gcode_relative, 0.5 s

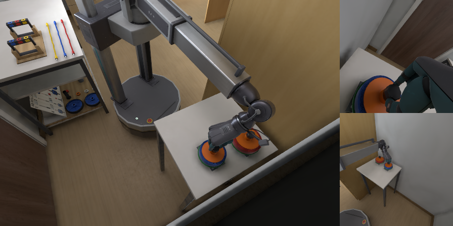R 756 -321 874, 0 -1 -100, -59 -81 1, 8, tips 16 27 121, 16 68 123, 7 32 69, -8 29 64, -17 31 56. Base. Camera 775 -644 1528, -33 43 -84, 77 64 2

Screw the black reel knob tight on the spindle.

G91 G1 X1.1 Y0.2 Z-0.1 A0.4 B0.3 C5.5 S12.0
M100 (thumb) -1.5 -11.5 2.2
M100 (index) -1.0 11.5 2.1
M100 (ring) 0.2 -0.2 0.2
